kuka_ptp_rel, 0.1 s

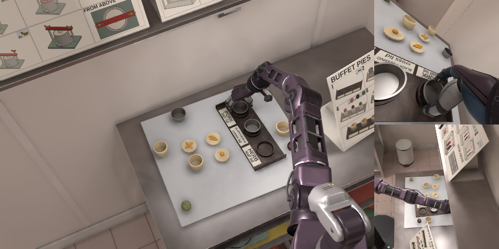R joints 7 95 -63 46 4 53 83, 268 -664 45, 0 0 -100, 99 13 0, 58, tips 13 3 105, 20 74 106, 5 74 105, -9 35 49, -19 34 46. Torso joints 683. Base. Camera 239 305 1374, 14 -55 -83, -99 -12 -9

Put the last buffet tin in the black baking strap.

PTP_REL {A1 0.00, A2 0.24, A3 0.12, A4 0.11, A5 -0.13, A6 0.09, A7 0.21}
GRIP(72.7)
SET_ring({ring_x 0.0, ring_y -0.5, ring_z 1.0})
